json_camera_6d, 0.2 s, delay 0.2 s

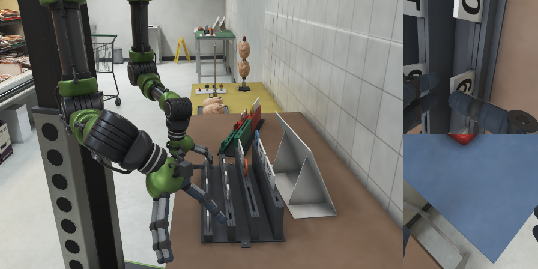R -14 184 649, 44 90 -8, -69 28 -67, 126, tips 0 -75 146, 12 74 147, -12 74 147. L -6 124 1230, 58 76 30, -82 54 21, 12, tips 0 -12 133, 12 -41 147, -12 -41 146. Base. Camera 622, -2 -93 -37
{"right": {"position": [-0.014, 0.184, 0.649], "rotation": [0.575, -0.346, -0.742, -0.693, 0.277, -0.666], "gripper": 0.126, "thumb": [0.000, -0.075, 0.146], "index": [0.012, 0.074, 0.147], "middle": [-0.012, 0.074, 0.147]}, "left": {"position": [-0.006, 0.124, 1.230], "rotation": [0.006, 0.366, -0.930, -0.815, 0.541, 0.207], "gripper": 0.012, "thumb": [0.000, -0.012, 0.133], "index": [0.012, -0.041, 0.147], "middle": [-0.012, -0.041, 0.146]}, "base": [0.000, 0.000, 0.000]}

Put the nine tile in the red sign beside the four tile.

{"right": {"position": [-0.014, 0.184, 0.649], "rotation": [0.575, -0.346, -0.741, -0.693, 0.276, -0.666], "gripper": 0.126, "thumb": [0.000, -0.075, 0.146], "index": [0.012, 0.074, 0.147], "middle": [-0.012, 0.074, 0.147]}, "left": {"position": [-0.001, 0.141, 1.237], "rotation": [0.005, 0.365, -0.931, -0.815, 0.540, 0.207], "gripper": 0.012, "thumb": [0.000, -0.012, 0.133], "index": [0.012, -0.041, 0.147], "middle": [-0.012, -0.041, 0.146]}, "base": [0.000, 0.000, 0.000]}
